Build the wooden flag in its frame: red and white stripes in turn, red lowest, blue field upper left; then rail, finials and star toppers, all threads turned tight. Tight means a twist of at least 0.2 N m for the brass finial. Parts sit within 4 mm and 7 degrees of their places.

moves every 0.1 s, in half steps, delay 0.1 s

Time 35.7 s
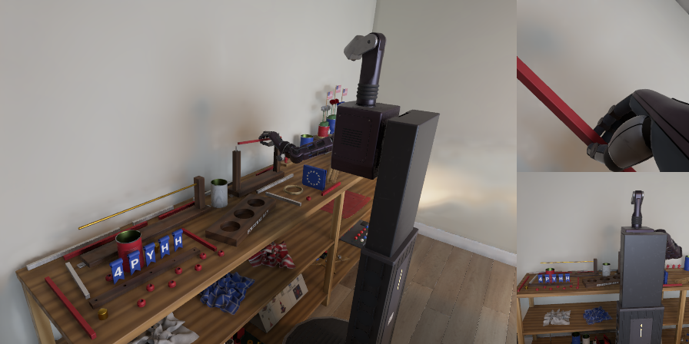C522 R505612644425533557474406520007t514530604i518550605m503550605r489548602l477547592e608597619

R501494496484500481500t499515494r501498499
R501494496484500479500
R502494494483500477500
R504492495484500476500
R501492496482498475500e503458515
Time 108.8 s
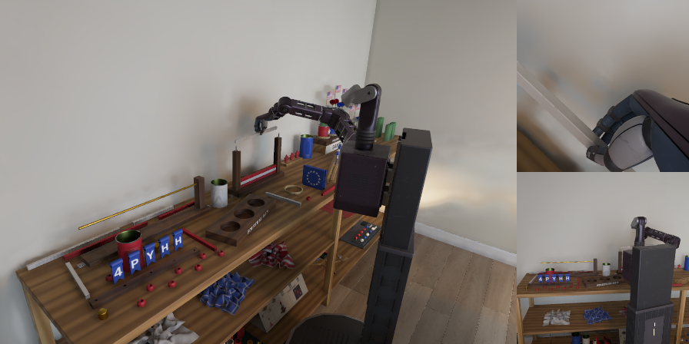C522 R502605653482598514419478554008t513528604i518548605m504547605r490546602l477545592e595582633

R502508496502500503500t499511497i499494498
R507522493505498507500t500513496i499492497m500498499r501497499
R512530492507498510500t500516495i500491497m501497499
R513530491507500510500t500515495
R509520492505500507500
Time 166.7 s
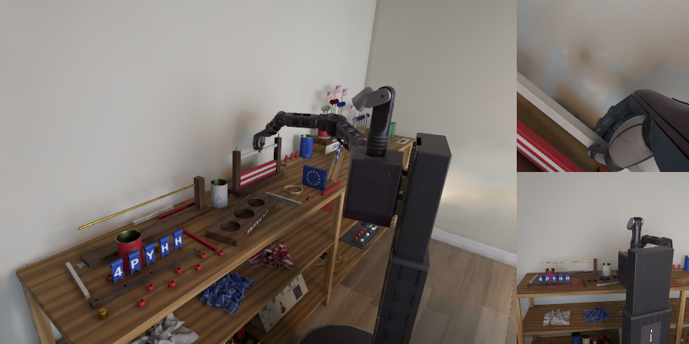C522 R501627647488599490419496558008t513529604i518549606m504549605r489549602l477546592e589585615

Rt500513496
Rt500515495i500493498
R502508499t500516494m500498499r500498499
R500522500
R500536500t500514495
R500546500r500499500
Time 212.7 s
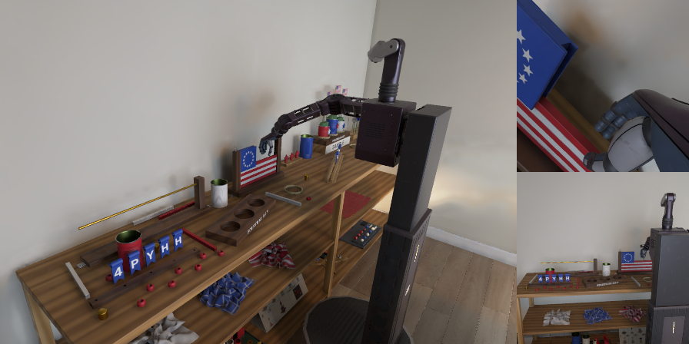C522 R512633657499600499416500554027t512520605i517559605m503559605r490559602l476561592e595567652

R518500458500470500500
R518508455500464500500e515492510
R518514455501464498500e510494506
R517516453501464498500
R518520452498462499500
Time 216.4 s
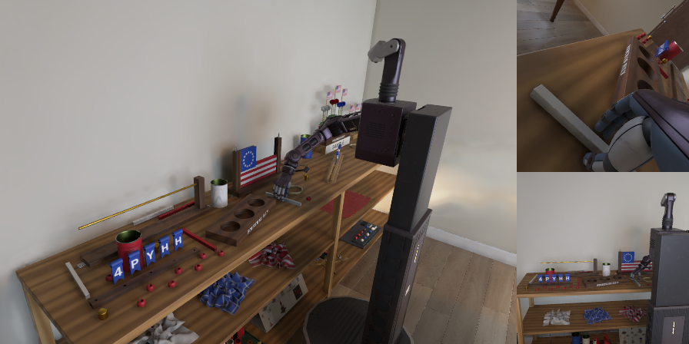C522 R533671601500600500447500415027t512520605i517559605m503559605r490559602l476562592e595593645

hold
hold
Rt500506500i500495500m500494500r500494500l500495500
Ri500489500m500489500r500490500l500489500
Rm500495500r500495500l500492500
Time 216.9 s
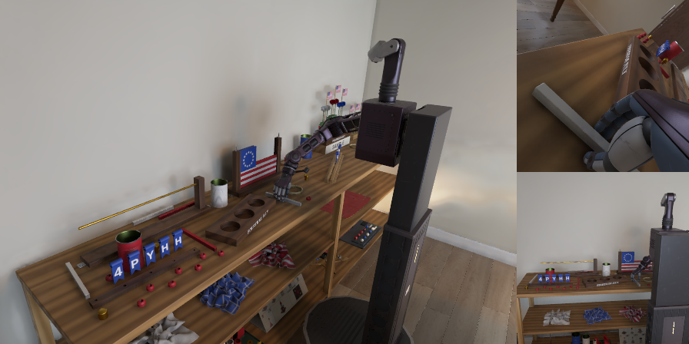C522 R534671601500600500447500415022t512522605i517557605m503556605r490556602l476559592e596594645

Rt500505500i500495500m500495500r500495500l501494499
Rt500504500i500498500m500497500
Rt500501500m500499500r500495500l500497500
Rt501513495i500492497m500497498r500495500l500495500
Rt503525489i499486494m500494497l500496500
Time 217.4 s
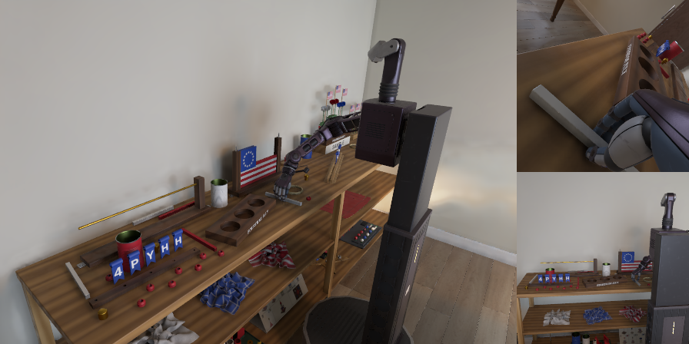C522 R534671601500600500447500415010t512527605i518549606m503550605r489549602l477550592e596594645

R500498497t503524489i499486494r500496498
R498488499500502500500i499485494m500494498r501495498l500498500
R499476502500504500500t502521491
R499468504500508500500t501519492m501495498r501497499
R499464510500514500500t499517493i500487495m501496498r500498499
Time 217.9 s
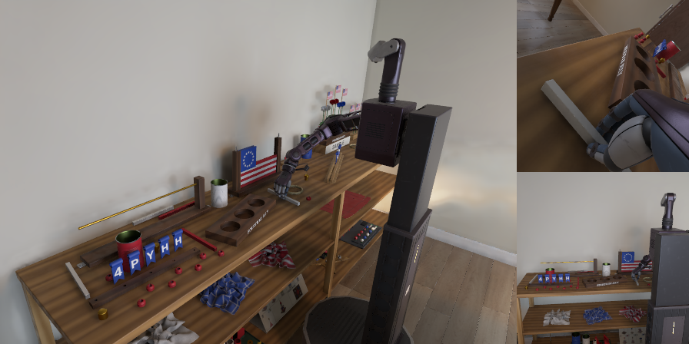C522 R533668602500600500445500416006t514530604i516550606m503548605r490545602l477545592e596592646

R498464514500518500500t499514495i501489496m500497499e503458518
R498466517499520502500t498512496i501490497m500498499r500499500e501456517
R499464520499524502500t498510497i500491497e504456517
R497464521498526499500t498510497m500499499
R496462526500530500500t499509497i500493497
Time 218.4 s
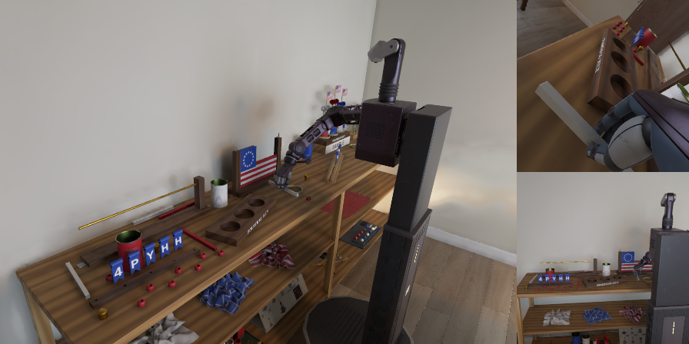C522 R533658607499600499431499428008t513528604i517549606m503548605r490547603l477545592e597581651

R496460529499532502500t499508497
R496456529499534502500t499509497i500493498
R496456529499536502500t499513495i499492497r500497499
R496456529499536502500t500518493i499490496m500497499
R496456529499536502500i499489496r500496498
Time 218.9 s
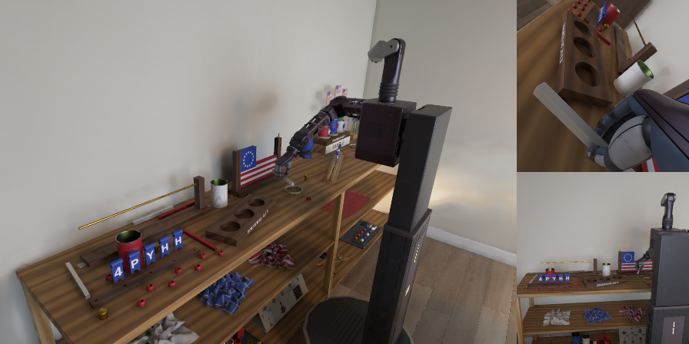C522 R532648615497600499412497452008t512528604i517548605m503548604r489547603l477545592e601570655

R495454530499536502500t501518493m501496499
R495456530500536500500i500488495r501496498
R497456531502538501500t500517494r501497499
R497456531500538503500t499516495i499489496m500498499e519488509
R495454530500536503500t499514495i499491497
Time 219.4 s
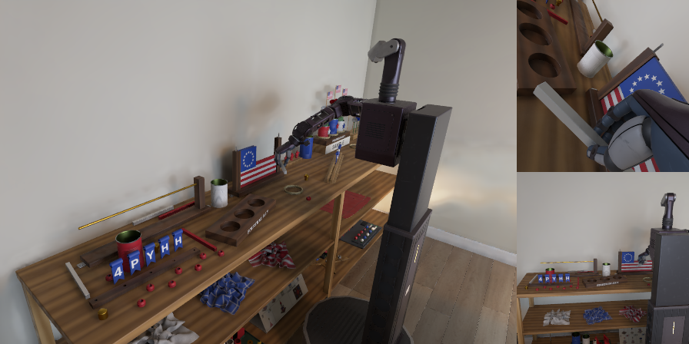C522 R530636624496600500401496484007t513528604i519548605m504548605r489546602l477545592e609570659

R496454529500534503500t499513496i499492497m500499499
R496456529500536503500t499511497i500493498r500497499
R497456531502536501500t499509497m500499500
R495456530502536501500t499509497r500498499
R495456530502536501500t499508498i499494498
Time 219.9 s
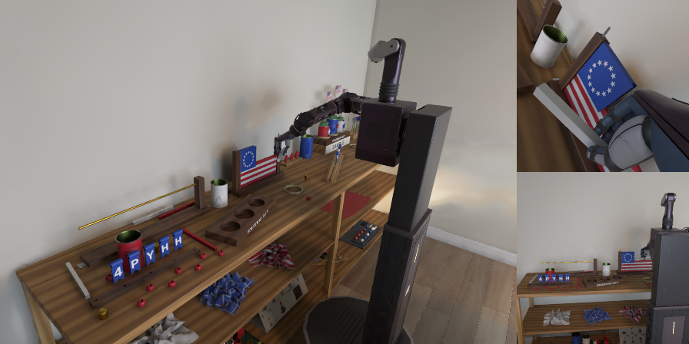C522 R529624633493600502402493517008t513528604i518548606m504548605r489546603l477545592e612566661

R496456529502534501500t499508498m500500499
R495456527502534501500t499507498i499495498
R495462524502532501500m500501500
R496464523502528501500t499508497i500495498m500499500e491474495
R498472517500522500500t500511497i500494498m500498500e491480495
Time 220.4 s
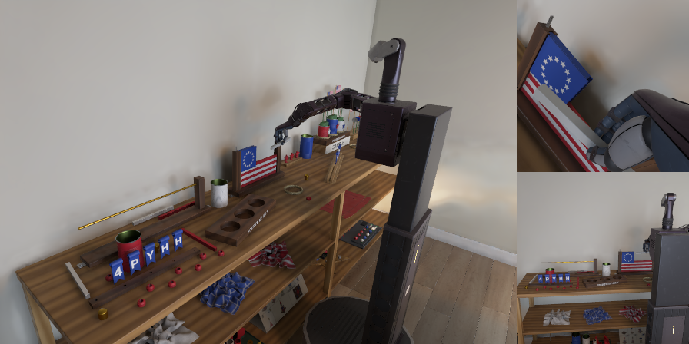C522 R528613641493600504412492547009t512527605i517548605m504549604r489546602l477545592e611562660

R499476513500518500500t500513496i500493497e493488496
R499486507502510501500t500515495i500491497m500498499r501497499e498492499
Rt500514496i500492497e498496499
Rt500512496
hold
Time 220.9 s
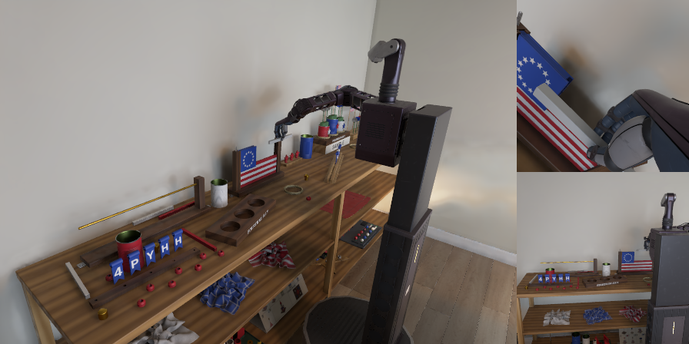C522 R528609644493600506418491556008t512528604i518548605m504548605r490546602l477545592e610558660

Rt500511497i499493498
Rt500510497m500499500r500498499
R493500502502500501500
R482502511505500504500t499509497
R470502522509500505500t499508498i500494498
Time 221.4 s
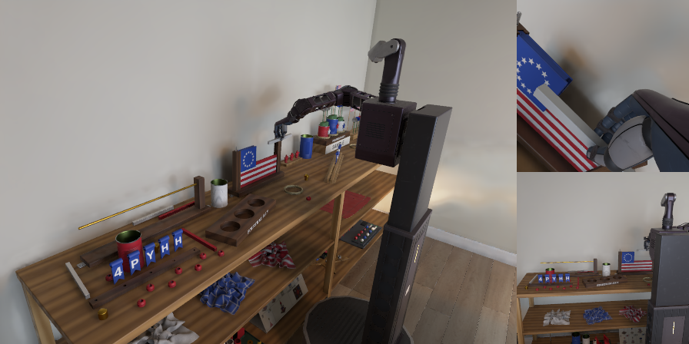C522 R527609645492599506418490556008t512527605i517548606m504548605r489546602l477545592e610558660

R462504531512502508500t499507498i500495498m500500499
R458504533512502510500t499506498
R458504533512500510500i500496498
R462504531511500509500t500509497i500495498m500499500
R466506526509500508500t501514496i500493498m500498500
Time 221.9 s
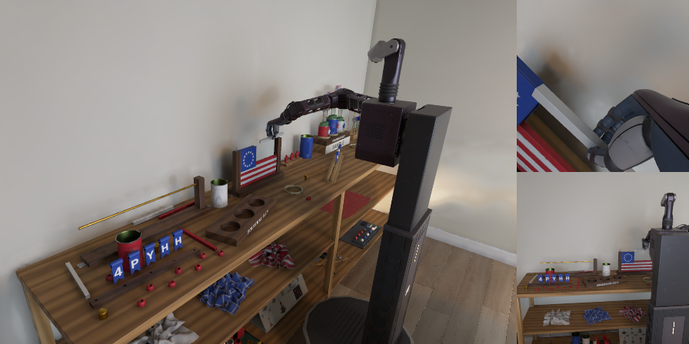C522 R516611654485598516419479555009t512527604i517548605m504548604r489546602l477545592e606561658

R472506520506500505500t501519493i500490496m500497499r501497499e485506493
R477506514505500504500i499489496m500496499e485504493
R486504509t500516495m500497499e487502494
R495502503t500514495i499490496
Rt500513496i500491497m500498499
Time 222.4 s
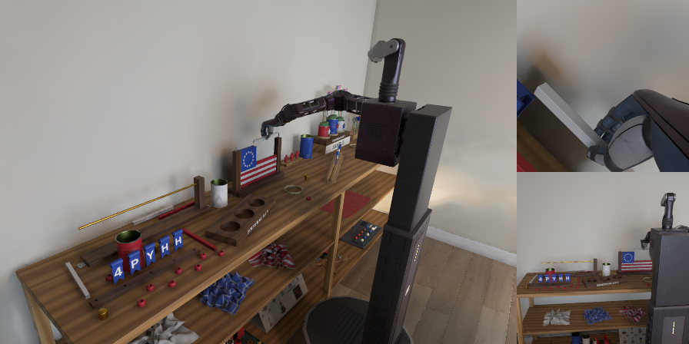C522 R510612660482596520420474554007t512528604i517548605m503548605r490546602l477545592e602563656

Rt500510497i500493497m500499499r500498499
Rt500508498i500494498
R501504496508498507500t499507498i500495498
R504512495516496519500r500499499
R505516494516496522500t500509497
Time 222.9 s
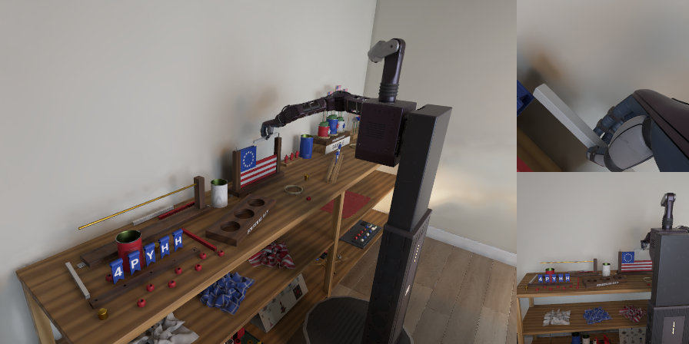C522 R510613659478595523421469552009t512527605i518548605m503548604r490546602l477545592e602564656

R505512494t500510497i499494498
R501508493503498503500t500511497i499493498
R497506492t500513496i499492497m500498499
R495504490500500500500
R497502492499500502500
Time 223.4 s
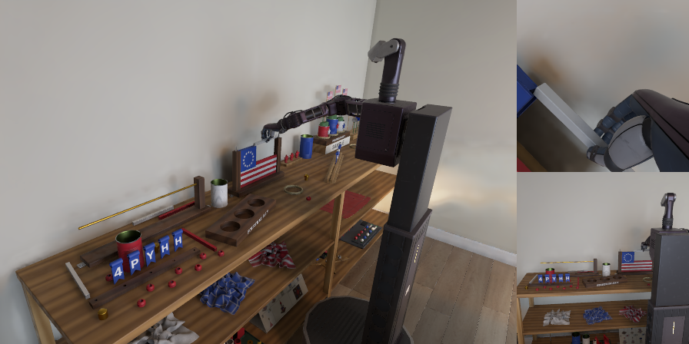C522 R510616659470591528422460548008t512528604i517548605m503548604r490547602l477545592e604569657

R499502492497500503500t501512496
R502502494497500503500
R504502495497500500500
R505502494
R507500495495500493500
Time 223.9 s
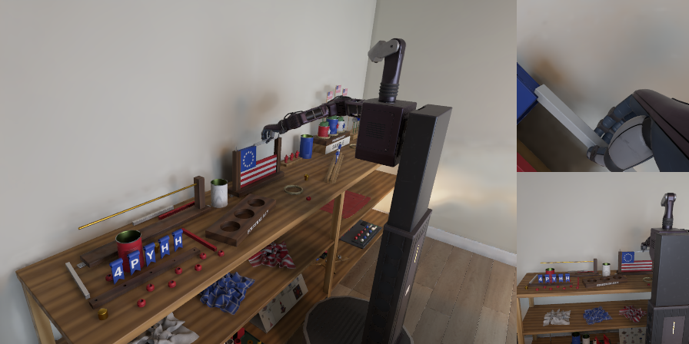C522 R510617658469592526423460550008t512528604i517548605m503548604r490547602l477545592e604570657

R504500498488500484500t501513496
R499500502483500480500
R495502503480500480500
R495502503480500480500
R495502503483500483500e481482491
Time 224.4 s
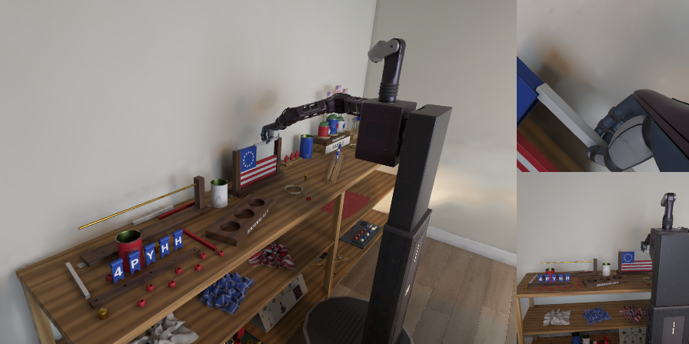C522 R511618658483598513418479554008t512528604i517548605m503548604r490546602l477545592e602567656

R494502500488500487500
hold
hold
hold
R500514500
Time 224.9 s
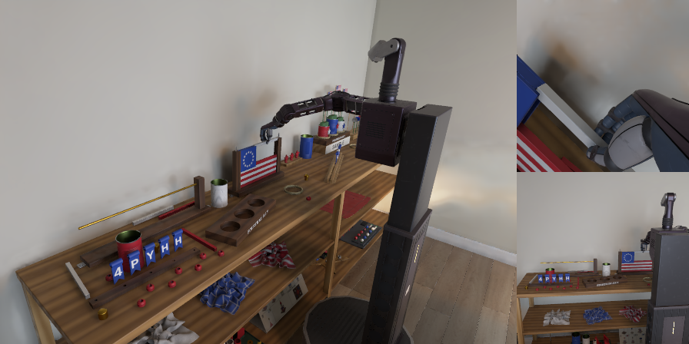C522 R510618658491599505417489555008t512528604i517548605m503548604r490546602l477545592e599564655

R500532500
R498548499
R498554499
R498552499m500498499
R498546499
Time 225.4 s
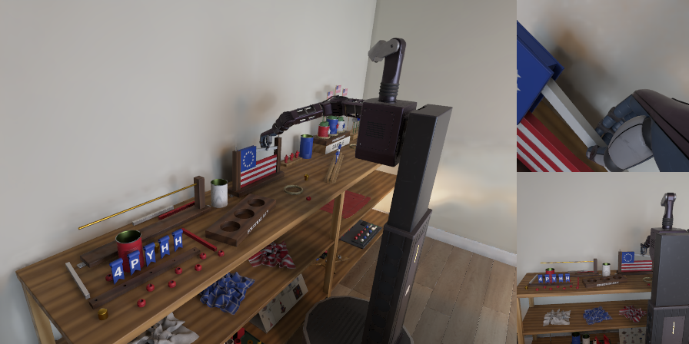C522 R510629658491599505417490555008t513527604i517548605m503548604r490546602l477545592e599570654

R498542499e497520495
R500536500t500513496e498514496
R498526499
R498520499
R498510499
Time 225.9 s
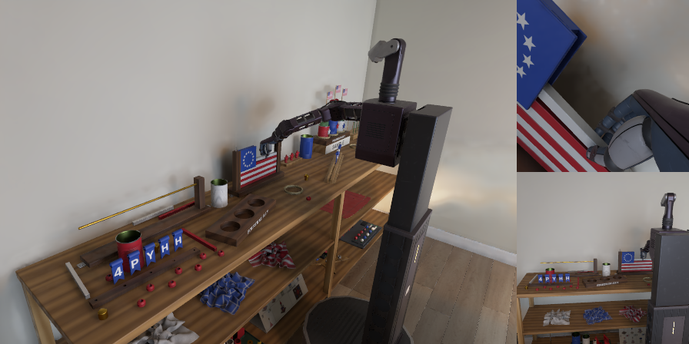C522 R510638658491599506417489555008t513527604i517548605m503547604r490546602l477545592e597575652

hold
hold
Rt500507498i500496499m500499500r499500500
Rt500501500i500500501m500499500r500500501
Rt500498500i500502500m500502500r500502500l500502500
Rt500496500i500504500m500504500r500504500l500505500
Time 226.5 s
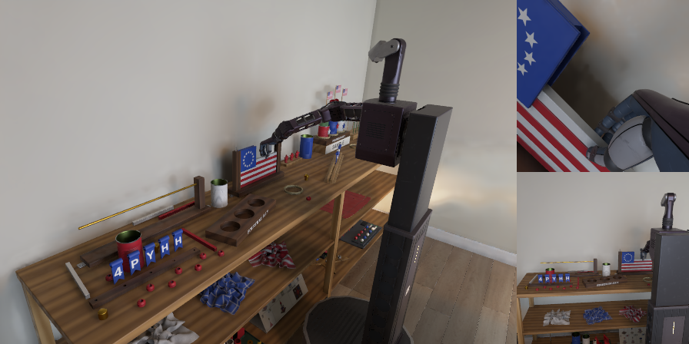C522 R510639658491599506417489555009t513527605i517549606m503548604r489547602l477545592e597576652

Rt500494499i500509499m500508500r500507499l499512500
Rt500494500m500507501r500509500l500509500
R501498496t500497500m500505501r500508500l500508500
Rt500500501m500503501l501505500
R501492496499498502500t500501500
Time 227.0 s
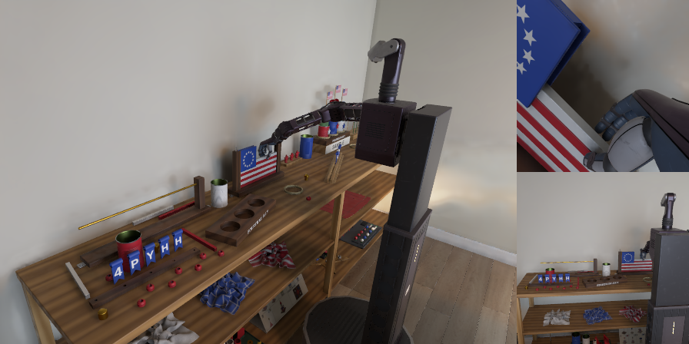C522 R510639659491599506417489555025t512520604i517557605m503556605r489556602l477556592e597576652

R502480494499496502500i501500500
R504472490500492500500
R506476484500486497500
R506482478500478497500
R507488477500474497500
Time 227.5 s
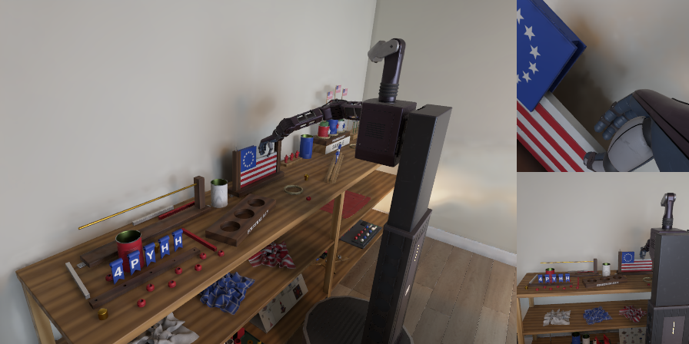C522 R511635657491599504414490550024t513521605i518558605m503557605r489558602l477560592e599573654

R508492472498472499500
R511492469498470499500
R510494467500466497500e510482506
R510496464500464497500
R510496464500464497500
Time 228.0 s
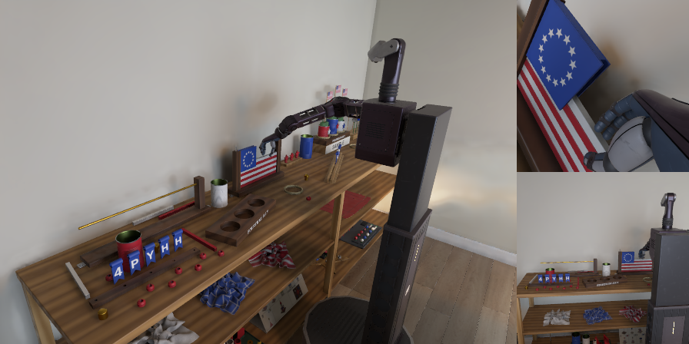C522 R513633650492600501403492525024t513521605i518558605m503557605r489558602l477560592e602570656

R510496467500464497500
R512498465501464496500
R512498465501464496500
R510496464500464497500
R509496465500464497500
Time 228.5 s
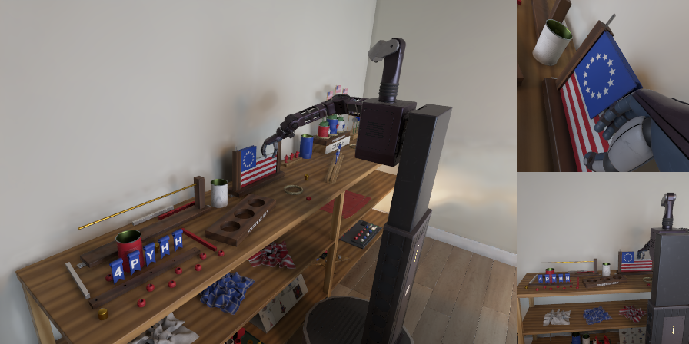C522 R516632641495600500400495492024t513521605i518558605m503557605r489558602l477560592e603568656

R512498465501464496500
R510500464503464497500
R507502461501464498500
R505504457501464498500e488514492
R501512453503466497500e479512487
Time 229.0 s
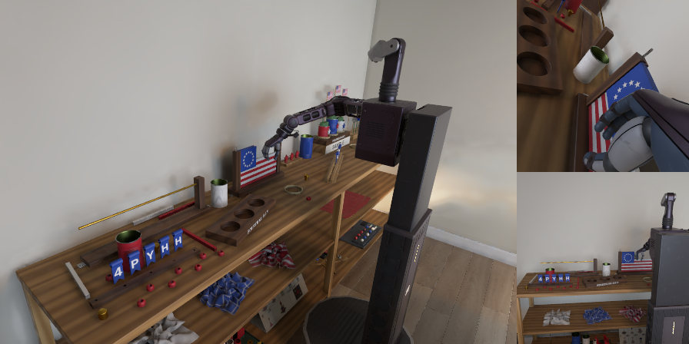C522 R518632632498600499409497459024t513521605i518558605m503557605r489558602l477560592e602570656

R491518450503470497500
R484524452501478498500
R479526458501488498500
R482522469
R490512484
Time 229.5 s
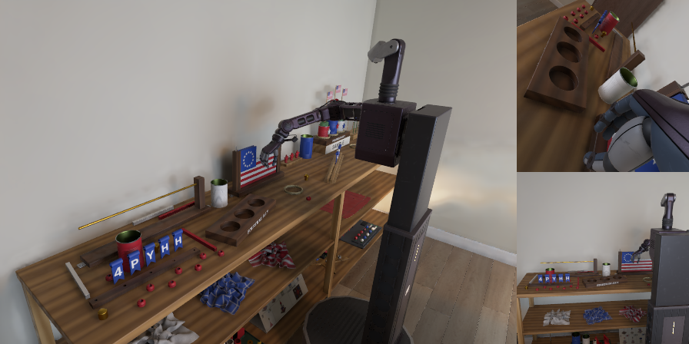C522 R516637620500600500421500439024t513521605i518558605m503557605r489558602l477560592e595575651

hold
R501498498
hold
B500504502
B501514506
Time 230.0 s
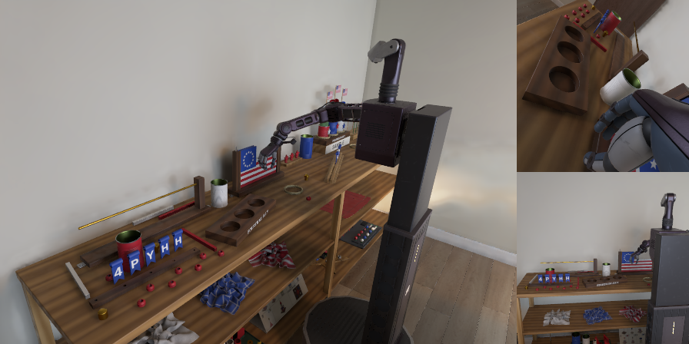C522 R514639619500600500421500439024t513521605i518558605m503557605r489558602l477560592e593576649

B502529512
B502543518
B502553522
B502558524
B502557524
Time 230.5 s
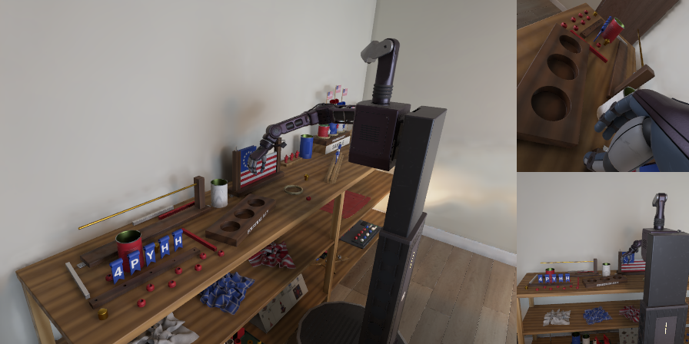C522 R499639600500600500424500435024t513521605i518558605m503557605r489558602l477560592e576576634

B502552522
B502543518
B502530513
B501516507
B501508503
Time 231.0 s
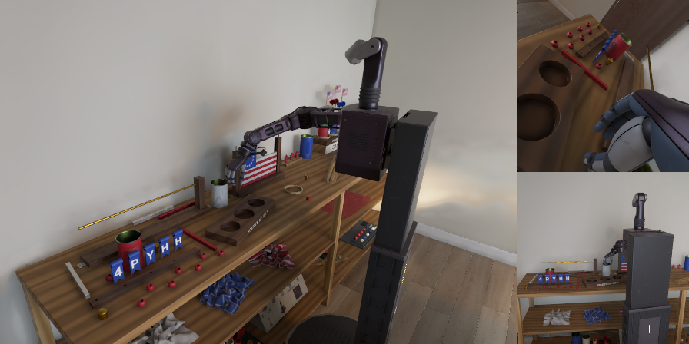C522 R478639569500600501429501430024t513521605i518558605m503557605r489558602l477560592e553576611

B503514505
B505528511
B507543517
B509553521
B510558523
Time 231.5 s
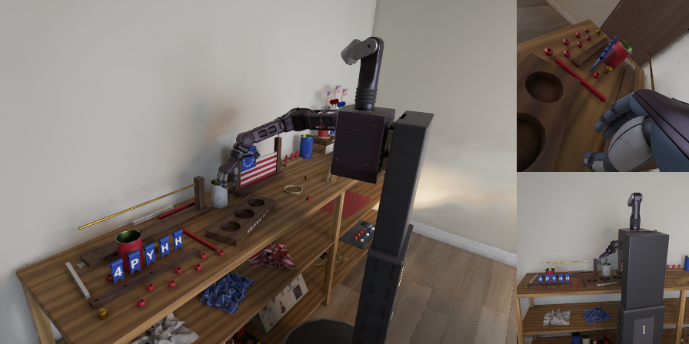C522 R469639558500600500431500427024t513521605i518558605m503557605r489558602l477560592e541576599

B510557522
B509553520
B508546518
B505533514
B503519508
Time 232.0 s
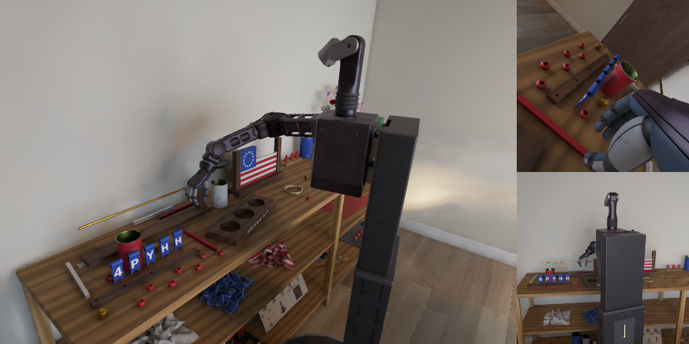C522 R446639523500600500437500422024t513521605i518558605m503557605r489558602l477560592e515576572

hold
hold
hold
hold
hold
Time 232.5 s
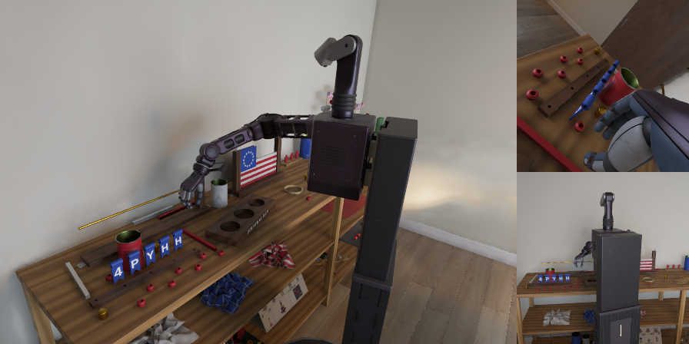C522 R443639518500600500438500421024t513521605i518558605m503557605r489558602l477560592e511576567

hold
hold
hold
R502518496t500499500i500501500m500502500r500501500l500502500
R501538494
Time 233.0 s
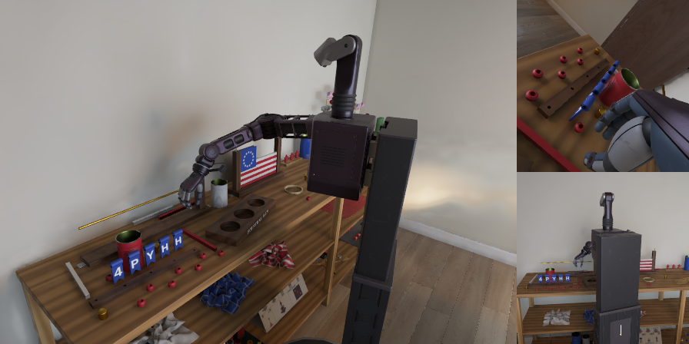C522 R443639517500600500438500421024t513521605i518558605m503557605r489558602l477560592e511576567

R502554492
R502564492
R502566492
R500562493
R499552491
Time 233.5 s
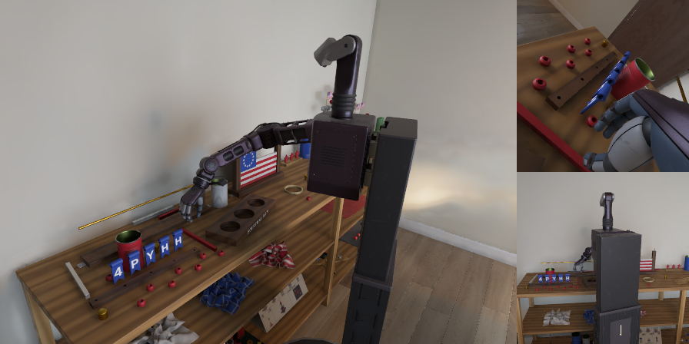C522 R443653516500600500438500421027t512520605i518559605m503559605r489559602l477562592e511586563

R499540491
R499522496
Re498500497
hold
R501498497500498500500
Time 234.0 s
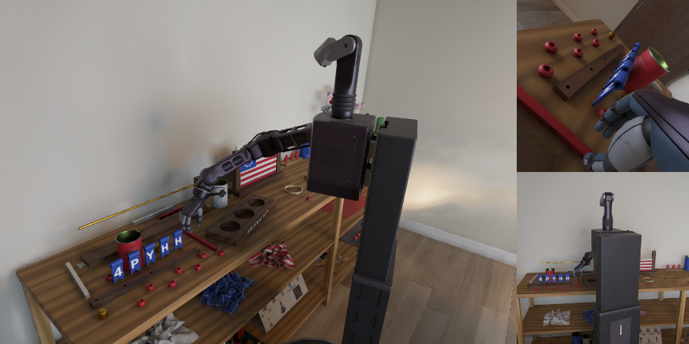C522 R442662515500600500438500421027t512520605i518559605m503559605r489559602l477562592e511592559

hold
R503498498500500500500
hold
hold
R499512498
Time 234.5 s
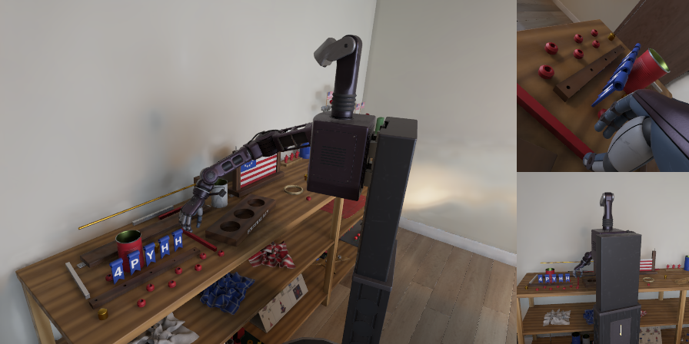C522 R442662515500600500439500421027t512520605i518559605m503559605r489559602l477562592e511592559

R497526499
R499532498
R501530497
R501526497
R502522499
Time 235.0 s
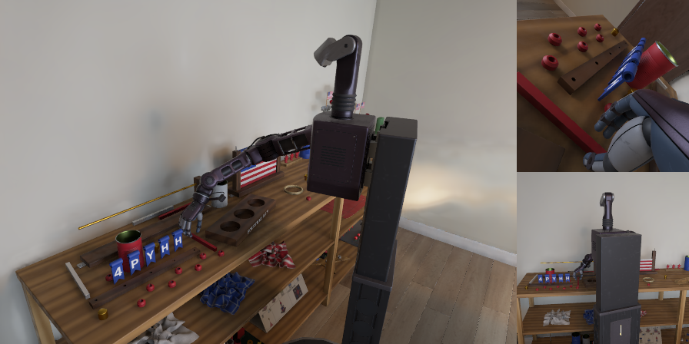C522 R442668516500600500439500421027t512520605i518559605m503559605r489559602l477562592e511597556

hold
R501502497
hold
hold
Rt500506500i500495500m500494500r500495500l500494500
Ri500490500m500489500r500490500l500489500
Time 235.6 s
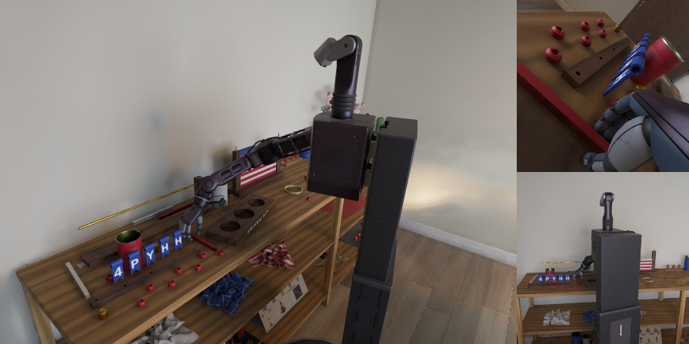C522 R442671516500600500439500421026t512520605i518558605m503559605r489559602l477561592e511599554

Rm500495500r500495500l500492500
Rt500505500i500495500m500495500r500495500l500495500
Rt500504500
Rt500501500m501500500r500495500l500496500
Rt501513495i499492497m501497498r500495500l500495500
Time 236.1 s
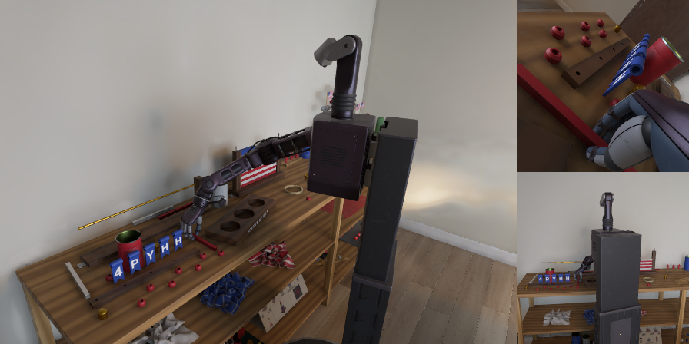C522 R442671516500600500439500421011t513527605i518550605m503550605r489550602l477551592e511599554

Rt503524489i499486494m501494497
Rt503526488i499485494m500494497r501496498
R502488499i499484493m500494497r501495498l500499500
R504474502500502500500t502523489l500499500
R508464512500508500500t501522490m500494498r501496499
